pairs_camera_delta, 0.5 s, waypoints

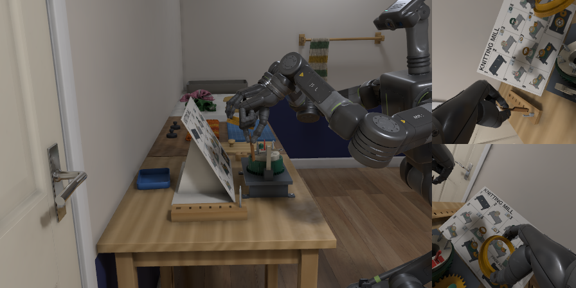R 93 -91 1426, -27 96 6, -89 -23 -39, 78, tips 15 1 125, 24 94 126, 7 95 125, -10 43 56, -22 42 51. L 96 -16 1123, -14 99 -5, 91 11 -41, 0, tips 16 -39 124, 17 -54 125, 6 -45 63, -10 -43 56, -22 -42 51. Base. Camera 498, -2 -96 -26

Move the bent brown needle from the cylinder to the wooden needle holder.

R: position x=+0 y=+0 z=+0 grip=-15 thumb thumb_x=+2 thumb_y=+42 thumb_z=-6 index index_x=-3 index_y=-23 index_z=+0 middle middle_x=+1 middle_y=-22 middle_z=-3 ring ring_x=+0 ring_y=-1 ring_z=+0 little little_x=+0 little_y=+0 little_z=+0 | L: position x=-113 y=+98 z=-19 rotation rx=-2.9 ry=-29.9 rz=-1.8 thumb thumb_x=+1 thumb_y=-10 thumb_z=-4 index index_x=+1 index_y=+11 index_z=-4 middle middle_x=+0 middle_y=+0 middle_z=+0 ring ring_x=+0 ring_y=+0 ring_z=+0 little little_x=+1 little_y=+1 little_z=+0
